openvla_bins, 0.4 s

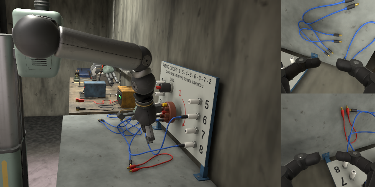R 21 155 871, 5 81 58, -28 -54 79, 24, tips 0 -22 129, 23 100 131, 0 20 130, -23 100 131. L -199 -51 1654, 23 97 -5, -26 11 96, 24, tips 0 22 129, 23 -102 129, 0 -20 130, -23 -101 131. Base. Camera 602, 6 -97 -23

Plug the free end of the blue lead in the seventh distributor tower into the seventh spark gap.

80 152 179 98 73 104 48 128 128 128 128 128 128 128 128 128 128 128 128 129 128 128 128 128 128 49 128 128 128 128 128 128 128 128 128 128 128 128 128 128 128
